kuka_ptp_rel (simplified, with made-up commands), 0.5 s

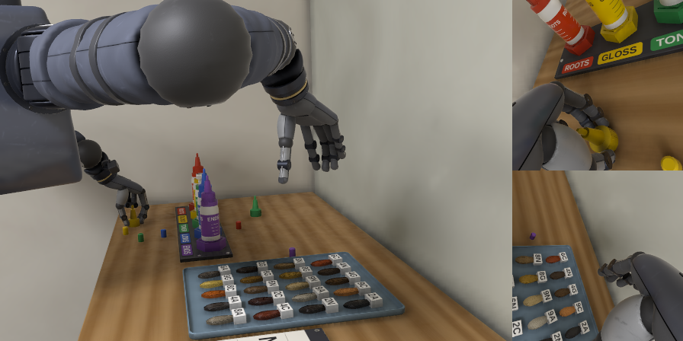R joints 90 94 -86 136 -105 60 -150, 406 -315 237, 0 0 -100, 96 30 0, 96, tips 15 -12 123, 21 106 124, 4 106 125, -13 107 122, -28 104 102. L joints 72 84 -114 121 19 -40 81, 414 378 17, 0 0 -100, -100 -7 0, 23, tips 15 -27 124, 24 -66 125, 6 -65 125, -10 -40 64, -21 -39 58. Torso joints 763. Base. Camera -173 -949 395, 60 78 -18, 79 -61 -5

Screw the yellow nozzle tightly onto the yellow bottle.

R: PTP_REL {A1 -0.02, A2 -0.16, A3 -0.03, A4 -0.13, A5 -0.03, A6 0.01, A7 0.03}
L: PTP_REL {A1 6.37, A2 -4.05, A3 8.63, A4 6.17, A5 13.52, A6 -24.16, A7 7.66}
L: GRIP(7.2)
L: SET_thumb({thumb_x 0.2, thumb_y -2.4, thumb_z -1.4})
L: SET_index({index_x -0.4, index_y 2.6, index_z -0.6})
L: SET_middle({middle_x 0.0, middle_y 1.8, middle_z -0.8})
L: SET_ring({ring_x 0.1, ring_y 0.1, ring_z -3.3})
L: SET_little({little_x 0.0, little_y -0.9, little_z -2.6})
